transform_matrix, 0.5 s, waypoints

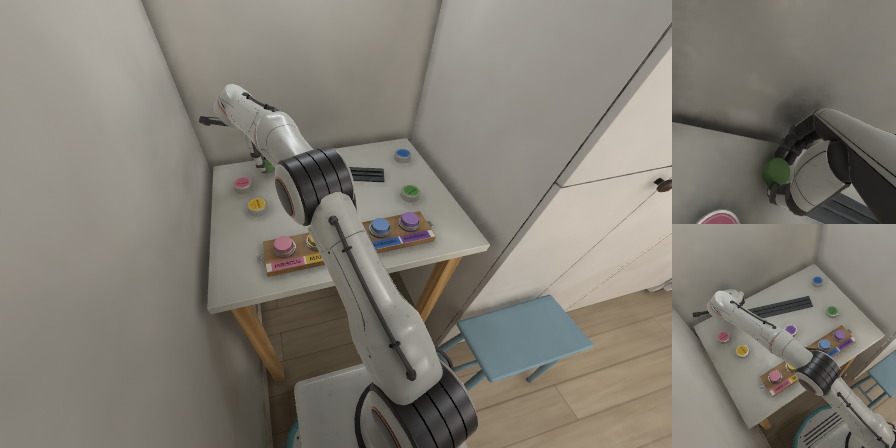R 867 164 34, -1 0 -100, 90 -43 0, 41, tips 21 35 177, 34 96 178, 9 97 178, -14 57 94, -30 55 85. Camera 19 137 622, 64 -17 -75, -25 -97 0
matrix: 0.427 0.904 -0.006 0.867 0.904 -0.427 -0.003 0.164 -0.005 -0.004 -1.000 0.034; gripper: 0.041; thumb: 0.021 0.035 0.177; index: 0.034 0.096 0.178; middle: 0.009 0.097 0.178; ring: -0.014 0.057 0.094; little: -0.030 0.055 0.085

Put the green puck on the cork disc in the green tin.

matrix: 0.427 0.904 -0.005 0.867 0.904 -0.427 -0.004 0.164 -0.005 -0.003 -1.000 0.031; gripper: 0.024; thumb: 0.022 0.044 0.175; index: 0.033 0.090 0.177; middle: 0.009 0.093 0.177; ring: -0.014 0.057 0.088; little: -0.029 0.057 0.079
